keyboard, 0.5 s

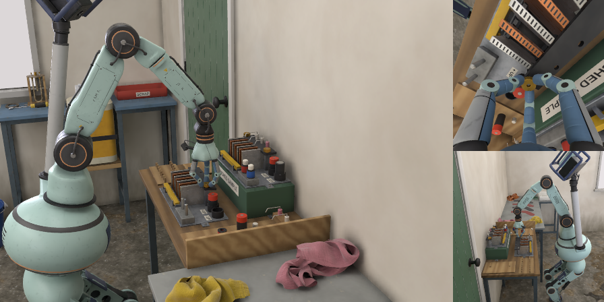R -80 694 1675, -1 100 0, 89 0 45, 19, tips 0 -17 146, 15 8 146, -15 11 146. Base. Camera 782, 0 33 94, 100 1 0

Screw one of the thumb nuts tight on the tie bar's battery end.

> e57 x14 index 0 1 0
